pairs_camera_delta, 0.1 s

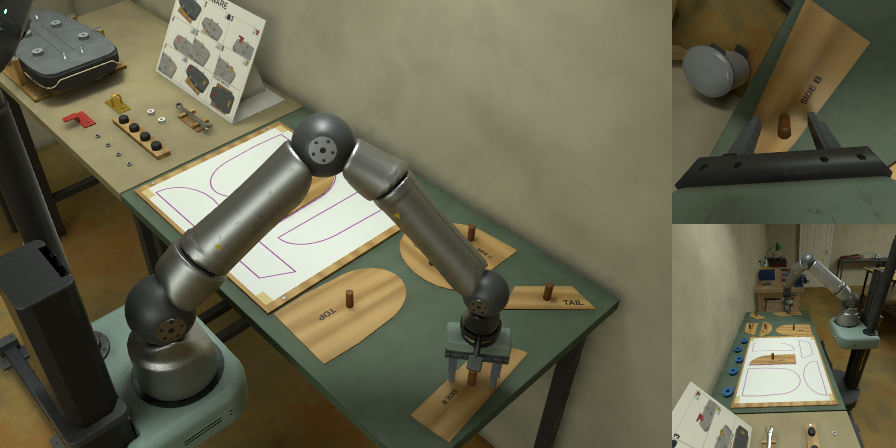R 253 282 1337, 3 76 65, -99 -9 15, 64. Base. Camera 1119, -3 -76 -65

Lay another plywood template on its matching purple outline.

position x=+0 y=+0 z=+0 rotation rx=+0.0 ry=+0.1 rz=-0.2 grip=-40 | base forward=+0 left=+0 turn_left=+0.0
